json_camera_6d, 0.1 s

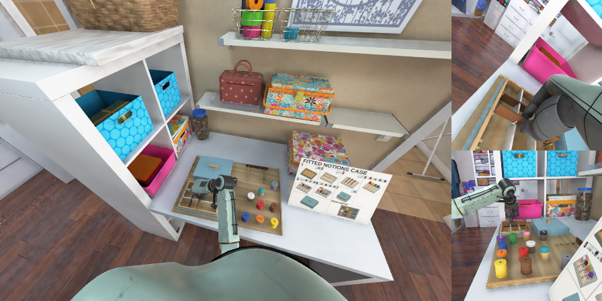R -146 267 867, -9 63 77, -93 -32 15, 0, tips 18 47 149, 22 66 151, 8 52 84, -13 49 75. Base. Head 33 46. Camera 877, 0 -70 -72
{"arm": {"position": [-0.146, 0.267, 0.867], "rotation": [-0.345, 0.708, -0.617, -0.934, -0.321, 0.154], "gripper": 0.000, "thumb": [0.018, 0.047, 0.149], "index": [0.022, 0.066, 0.151], "middle": [0.008, 0.052, 0.084], "ring": [-0.013, 0.049, 0.075]}, "base": [0.000, 0.000, 0.000], "head": [0.568, 0.801]}

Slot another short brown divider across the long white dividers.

{"arm": {"position": [-0.145, 0.268, 0.867], "rotation": [-0.345, 0.702, -0.623, -0.934, -0.319, 0.157], "gripper": 0.000, "thumb": [0.020, 0.053, 0.148], "index": [0.022, 0.061, 0.150], "middle": [0.008, 0.052, 0.085], "ring": [-0.013, 0.049, 0.075]}, "base": [0.000, 0.000, 0.000], "head": [0.568, 0.801]}
